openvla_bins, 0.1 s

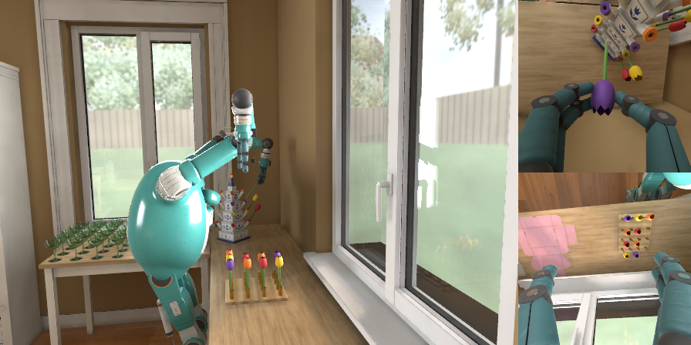R -54 -22 1194, 2 99 10, -11 -10 99, 126, tips 0 -75 146, 12 74 147, -12 74 147. L 9 50 2088, -18 96 22, -6 -24 97, 23, tips 0 20 145, 12 -22 146, -12 -18 146. Base. Camera 656, -2 -99 -10

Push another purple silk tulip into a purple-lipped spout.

128 128 128 128 128 128 255 128 128 128 128 128 128 128 128 128 129 123 147 136 109 121 17 128 128 128 128 128 128 128 128 128 128 128 128
